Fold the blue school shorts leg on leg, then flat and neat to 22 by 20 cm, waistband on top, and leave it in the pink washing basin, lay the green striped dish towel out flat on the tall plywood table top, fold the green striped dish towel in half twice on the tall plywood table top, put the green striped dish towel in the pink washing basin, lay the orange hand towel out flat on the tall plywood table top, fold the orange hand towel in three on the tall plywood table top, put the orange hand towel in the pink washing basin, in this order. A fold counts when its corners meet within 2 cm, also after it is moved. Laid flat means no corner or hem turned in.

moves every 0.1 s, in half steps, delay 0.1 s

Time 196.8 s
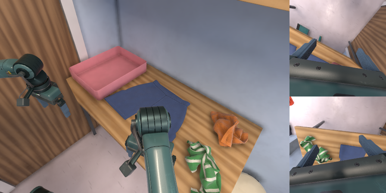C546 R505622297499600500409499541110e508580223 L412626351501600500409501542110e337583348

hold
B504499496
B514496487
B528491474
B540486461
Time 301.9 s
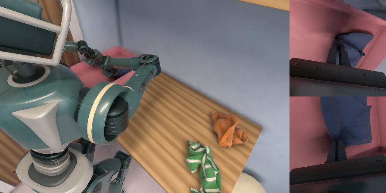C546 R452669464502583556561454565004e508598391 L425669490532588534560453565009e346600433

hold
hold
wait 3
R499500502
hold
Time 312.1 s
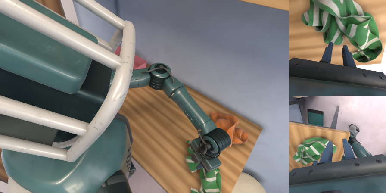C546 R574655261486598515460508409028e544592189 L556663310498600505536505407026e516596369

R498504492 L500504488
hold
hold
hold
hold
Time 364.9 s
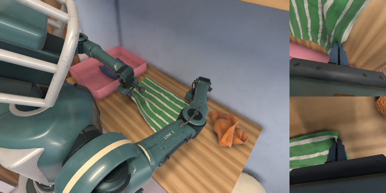C546 R572679391498600502572503430003e540608325 L483657406502595533432525431003e421594431

hold
hold
hold
L497506498
L493514496
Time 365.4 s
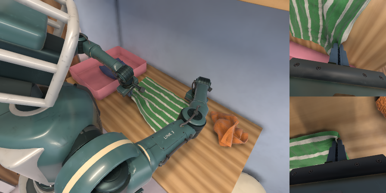C546 R572679391498600502572503430003e540608325 L482658406503594533432526431003e421594431

L488524493501500498500
L485530491
L483534490502500497500
L485534491502500497500
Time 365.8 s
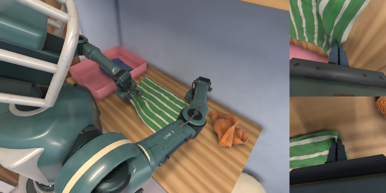C546 R572679391498600502572503430003e540608325 L479664404504594534433528431003e419597431

L485536491500500496500
L485536491500502493500
L486534492497504489500
L486534492497504486500e469514505
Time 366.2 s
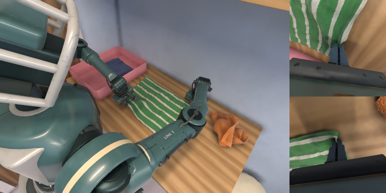C546 R572679391498600502572503430003e540608325 L476671402509594533433531432003e416602432

L490528494496504488500
L493520496496502491500
L497510498
hold
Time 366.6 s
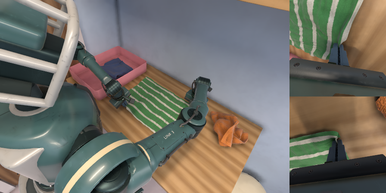C546 R572679391498600502572503430003e540608325 L475676401516594531434534432003e411604432

hold
hold
R497498501 L501492503505500499500
R496498500 L501482503511498497500
R493496500 L502470504516496496500
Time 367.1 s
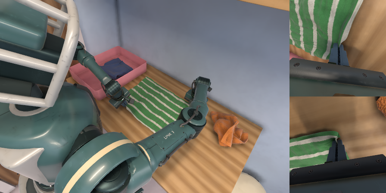C546 R571679391498600502572503430003e540608324 L475674402517592534435537433003e412603432

R489496498 L504460505521496496500
R488496500 L503456507524496496500
R488496500 L503456507522496495500
R486496501 L503458507519494495500
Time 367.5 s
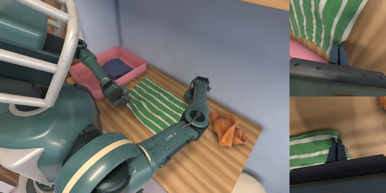C546 R569678391498600502571503430003e542608322 L475666403519585548439549438003e417601431

R486496501 L505458508519494495500e527476498
R487498499 L505458508519494495500e534466494
R486500501 L505458508516494496500e532460493
R488500500 L506466506514496497500e526462495
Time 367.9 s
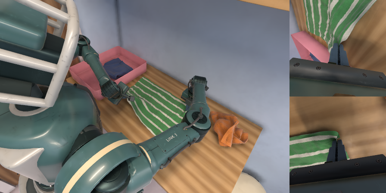C546 R566678391498600502571503430003e543608321 L476657404519578560443559442003e423594430

R490498501 L504476505510496499500e524470496
L502488504505498499500e512484496
hold
hold
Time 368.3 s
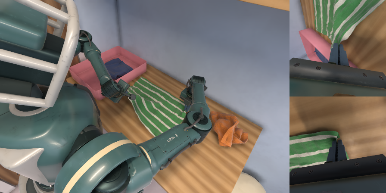C546 R565678391498600502571503430003e543608320 L477653405519575564445562444003e426590430

hold
hold
R502500501 L498506499499498502500e507496497
R504500500501500498500 L499514497497498505500e512490496
R510502499503502495500 L502524497495498509500
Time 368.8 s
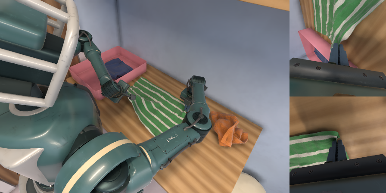C546 R565677392499600502572503430003e543608320 L477655405517576563444560443003e427589429

R515502498503502495500 L502530497491498511500e513496494
R521502496505500496500 L503534495490498513500
R526498495505500496500 L509530493490498513500
R530498492505500496500 L515530490490498513500
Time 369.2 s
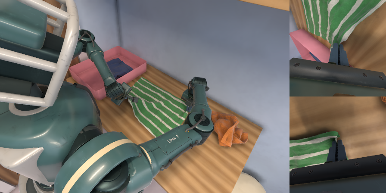C546 R569678391502600505571502430003e544608318 L478661404509581558440551439003e430590428

R534500490505500496500 L522528487489500510500
R538502488505500496500 L524526487488500509500
R536500487505500496500 L527526486488502509500
R532500489503500495500 L526526488486502508500
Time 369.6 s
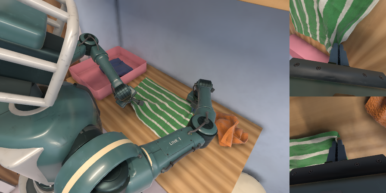C546 R577678388505599509571503430003e546608315 L483667401503586552437542435003e435594426

R532500489503500495500 L524526487483504506500
R528500489 L522522487480504502500
R524500491504500498500 L522520487483504501500
R519500492 L516518489487502502500
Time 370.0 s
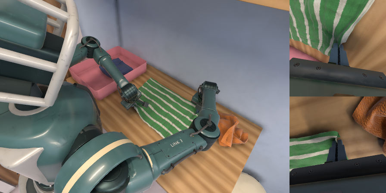C546 R583678386507599511571502430003e547608314 L488672398502592540434531432003e435597425

R513500494 L511512493490502501500
R507500497 L507504497
hold
hold
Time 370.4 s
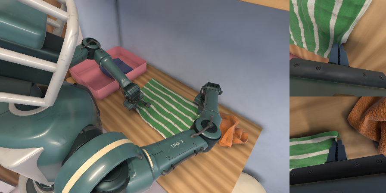C546 R584678385508599511571502430003e548608313 L489674397502593536433528431003e436598425

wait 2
L500502500500500500510
L500502500499502497507
L498500499500502496500
L497500501500502493510
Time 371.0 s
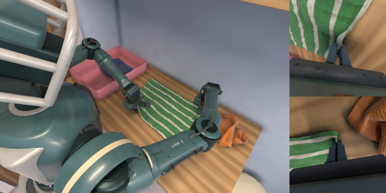C546 R584678385508599511571502430003e548608313 L489674397503593536433529432009e435598425

L498500499501502491500
L497500498499502490514
L495496497501504487500
L492492498500506484504
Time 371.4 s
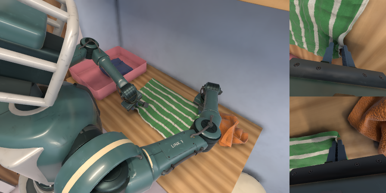C546 R584678385508599511571502430003e548608313 L489674397510593536434533433025e431598427

L489484498501506479500
L486480501499506478500
L482484499499506478500
L481492500501508479500
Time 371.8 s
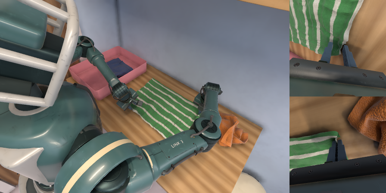C546 R584678385508599511571503430003e548608313 L486670397525590535436543436029e423597430

L478498498501508482500
L475500499500506484500
L469500500499506486500
L468500502499506486500
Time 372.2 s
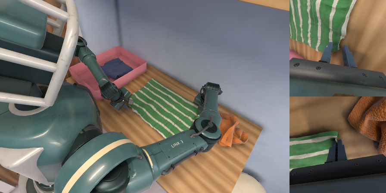C546 R584678385508599511571503430003e548608313 L481670396539586534440551439029e412599433

L468500502499506486500
L471500501501506487500
L477500500501504491500
L484500500500502493500
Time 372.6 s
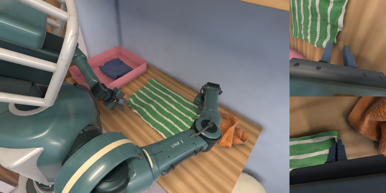C546 R584678385508599511571502430003e548608313 L475670397548581532442557442029e401600433

L490500501
hold
L500500500
hold
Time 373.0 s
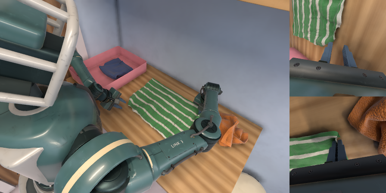C546 R584678385508599511571502430003e548608313 L473670397550580532443558442029e399600433

Re504506498
L506500501497500505500
L512500503493500512500
L520498502488498521500
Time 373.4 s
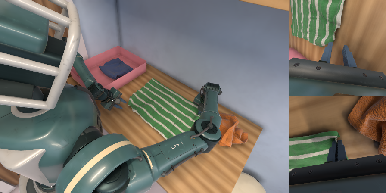C546 R584678385508599511571502430003e548608313 L474670397547583530441555441029e400600434

L522502502485496526500
L525500501483496529500
L525500501483496529500
L522502502481498528500
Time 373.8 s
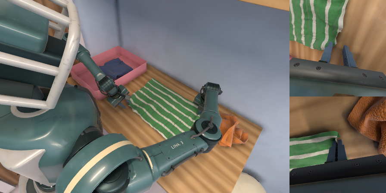C546 R584678385508599511571502430003e548608313 L479670397529594520434535433029e410595433

L520510502481498528500
L520520502482498526500
L518530501482498526500e546506490
L513530501485498521500
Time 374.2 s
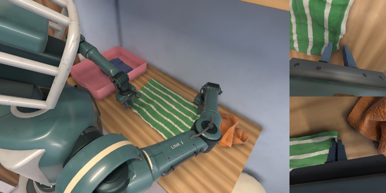C546 R584678385508599511571502430003e548608313 L483673398509599507430511429029e418594432

L511524502491500515500
L504514500495500509500
hold
hold
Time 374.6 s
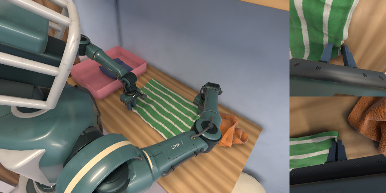C546 R584678385508599511571502430003e548608313 L485677398501600502430502429029e422596431

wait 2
L500502500
L500504500
L500506500
L500506500
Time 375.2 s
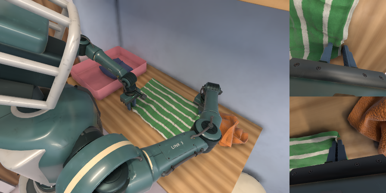C546 R584678385508599511571502430003e548608313 L485677398502600502430503429029e422596431

L500504500
L500506500
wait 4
L500504500
L499504502500500500495
L501504503
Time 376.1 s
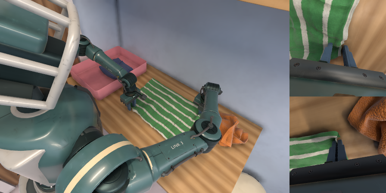C546 R584678385508599511571502430003e548608313 L485677398502600503430503429025e422596431

L502504504499500502493
hold
L502504501497500501492
L502504504
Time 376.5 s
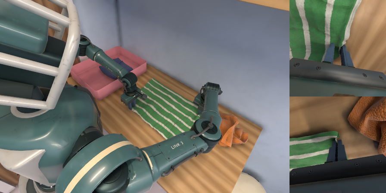C546 R584678385508599511571502430003e548608313 L486677398502600502430503429011e422596431

L502506504500500500497
L502506504
L502504504499500502497
L504504505
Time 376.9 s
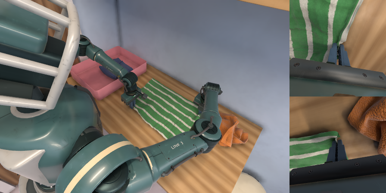C546 R584678385508599511571502430003e548608313 L486677399502600502430503429003e423596431

L502506504
L502504504
hold
L501506503
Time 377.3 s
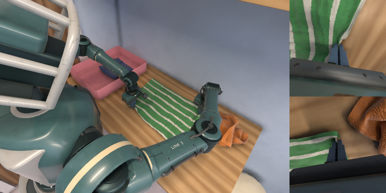C546 R584678385508599511571502430003e548608313 L487677400501600502430502429003e423596431

hold
hold
L502494501
L501486503502500501500
L504474505502500504500
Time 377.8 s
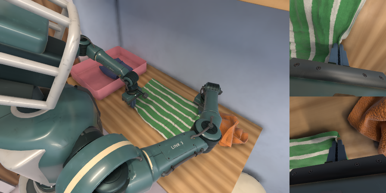C546 R584678385508599511571502430003e548608313 L487676400501600502430502429003e423596431

L506464506
L511456509501500505500
L514454511501500505500
L520458514500500507500
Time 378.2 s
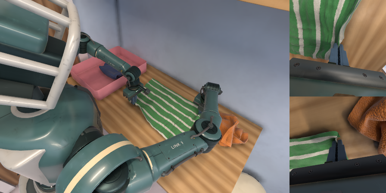C546 R584678385508599511571502430003e548608313 L489667402498600503430501429003e425591430

L523462521496500507500
L531464526493500508500
L538468530493500508500
L542476532493500508500
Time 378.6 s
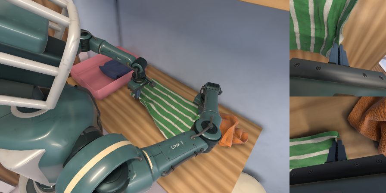C546 R584678385508599511571502430003e548608313 L495660407492600499430494429003e429589428

L540486534493500508500
L540498534491500507500
L542508535491500504500
L542518535489500503500
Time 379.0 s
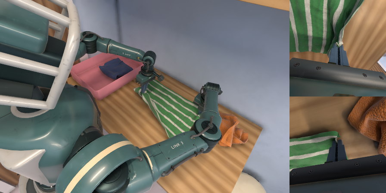C546 R584678385508599511571502430003e548608313 L504658414488599493430486429003e437591425

L542522532489498503500
L536526529489498503500
L531530526490498501500
L524534522491498499500
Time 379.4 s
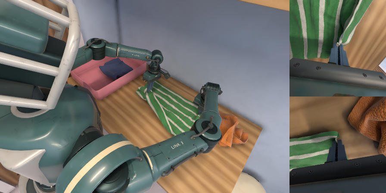C546 R584678385508599511571502430003e548608313 L512664420486598484432479430003e446597419

L519532516492498498500
L513528510
L508520507498500499500
L504510505498500499500
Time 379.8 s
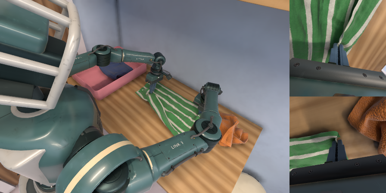C546 R584678385508599511571502430003e548608313 L515670422487597480432476431003e451602414

L502504501
hold
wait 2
L502504501
L505510503503500499500
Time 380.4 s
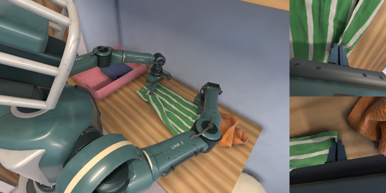C546 R584678385508599511571502430003e548608313 L515670422487597479432476431003e451602414

L505514503
L506514506502500497500
L506514506502500497500
L505512503
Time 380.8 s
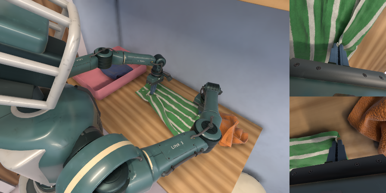C546 R584678385508599511571502430003e548608313 L516673423489598481431478430003e452604413

hold
L502502501
hold
hold
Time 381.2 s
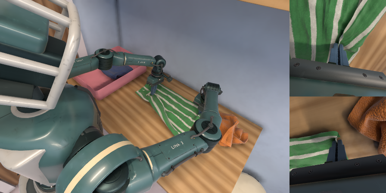C546 R584678385508599511571502430003e548608313 L517674424489598481431479430003e453604412

hold
hold
L500500500500500500504
hold
L500500500500500500507
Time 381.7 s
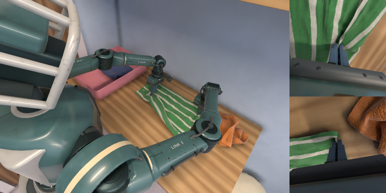C546 R584678385508599511571502430003e548608313 L517674424489598481431479430003e453604412

hold
L500500500500500500507
hold
L500498500501500498500
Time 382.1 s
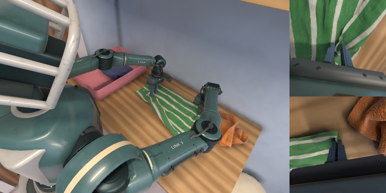C546 R584678385508599511571502430003e548608313 L517674424489598481431479430017e453604412

L500492500505500496500
L500484500510500492503
L501472498513500489500
L499462497513500489500
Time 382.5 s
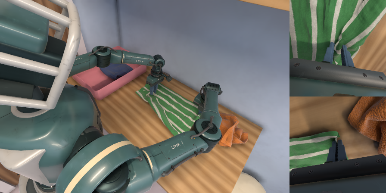C546 R584678385508599511571503430003e548608313 L517671423494599488431487429020e448601417

L499462495513500489500
L498468496514498488503
L496476495517496487500
L490482494520496486500e465468523
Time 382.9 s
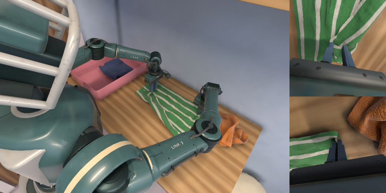C546 R584678385508599511571502430003e548608313 L517664423503600499431501428023e441594422

L484486492521494485500e459466522
L480486490522494483500
L477490488522494483500
L477494488522494483500
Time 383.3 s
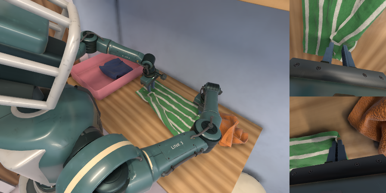C546 R584678385508599511571502430003e548608313 L512661421515598516435521427023e433588427

L477498488521494485500
L480502490521494485500
L479506492521494485500
L477510491520494486500
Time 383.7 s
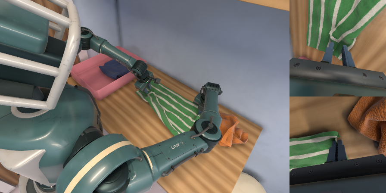C546 R584678385508599511571502430003e548608313 L508662419525592531442540429023e428586428

L476514493518494485500
L478516494518496485500
L481516493516496489500
L486512496512496491500
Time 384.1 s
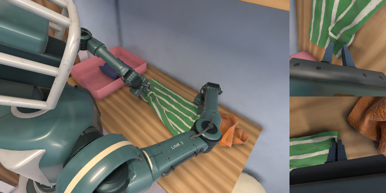C546 R584678385508599511571502430003e548608313 L503665417532584544450555433023e427588429

L494506499
L497502501501500498500
hold
hold
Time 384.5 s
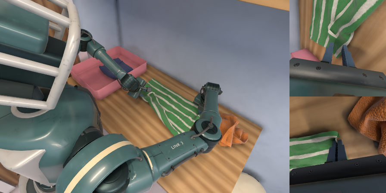C546 R584678385508599511571502430003e548608313 L502665417534582546452558434023e426589429

L504500505495498504500
L512502512489494507503
L518502520481490512500
L522502525474488517500
